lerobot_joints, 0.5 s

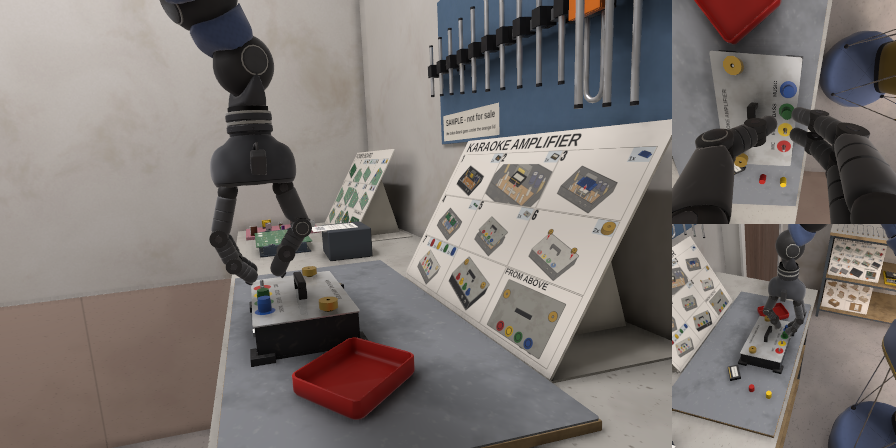R joints 138 26 -121 126 -58 30 23, 580 -64 113, 0 1 -100, -96 26 0, 17, tips 0 -21 176, 15 19 178, -15 19 178. Torso joints 450. Base. Camera 419 -614 252, 45 88 -16, 88 -46 -7
{"j1.pos": 138.3, "j2.pos": 25.7, "j3.pos": -120.7, "j4.pos": 126.1, "j5.pos": -58.3, "j6.pos": 30.3, "j7.pos": 22.6, "grip.pos": 11, "thumb_x.pos": 0.0, "thumb_y.pos": -20.6, "thumb_z.pos": 176.2, "index_x.pos": 15.2, "index_y.pos": 19.4, "index_z.pos": 178.1, "middle_x.pos": -15.2, "middle_y.pos": 18.9, "middle_z.pos": 178.1, "t1.pos": 449.8, "forward.pos": 0.0, "left.pos": 0.0, "turn_left.pos": 0.0}

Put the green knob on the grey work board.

{"j1.pos": 137.9, "j2.pos": 25.8, "j3.pos": -121.0, "j4.pos": 126.5, "j5.pos": -58.4, "j6.pos": 29.8, "j7.pos": 22.6, "grip.pos": 11, "thumb_x.pos": 0.0, "thumb_y.pos": -20.7, "thumb_z.pos": 176.7, "index_x.pos": 15.2, "index_y.pos": 19.3, "index_z.pos": 178.1, "middle_x.pos": -15.2, "middle_y.pos": 18.8, "middle_z.pos": 178.2, "t1.pos": 449.8, "forward.pos": 0.0, "left.pos": -0.1, "turn_left.pos": 0.0}
